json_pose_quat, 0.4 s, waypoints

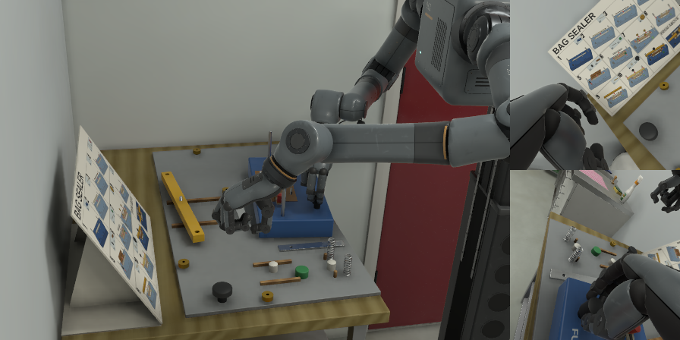R 367 40 101, -1 0 -100, 34 94 0, 17, tips 17 29 123, 25 64 125, 6 62 124, -14 43 56. L 560 401 208, -1 0 -100, -100 -1 1, 14, tips 17 -25 107, 26 -67 109, 6 -43 75, -13 -40 66. Base. Camera 591 1430 840, -4 -90 -44, -100 3 3
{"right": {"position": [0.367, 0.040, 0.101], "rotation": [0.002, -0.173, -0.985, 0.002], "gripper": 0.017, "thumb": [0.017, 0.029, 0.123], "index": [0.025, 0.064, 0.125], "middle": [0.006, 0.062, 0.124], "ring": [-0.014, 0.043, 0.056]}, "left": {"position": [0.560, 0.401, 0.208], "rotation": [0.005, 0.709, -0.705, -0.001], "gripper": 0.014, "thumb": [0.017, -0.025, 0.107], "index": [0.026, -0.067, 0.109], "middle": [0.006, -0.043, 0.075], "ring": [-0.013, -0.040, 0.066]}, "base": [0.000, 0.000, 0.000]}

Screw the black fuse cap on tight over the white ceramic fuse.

{"right": {"position": [0.367, 0.040, 0.099], "rotation": [0.002, -0.571, -0.821, 0.002], "gripper": 0.002, "thumb": [0.019, 0.045, 0.119], "index": [0.024, 0.056, 0.123], "middle": [0.006, 0.055, 0.121], "ring": [-0.013, 0.042, 0.057]}, "left": {"position": [0.560, 0.402, 0.208], "thumb": [0.017, -0.024, 0.107], "middle": [0.006, -0.043, 0.074]}}
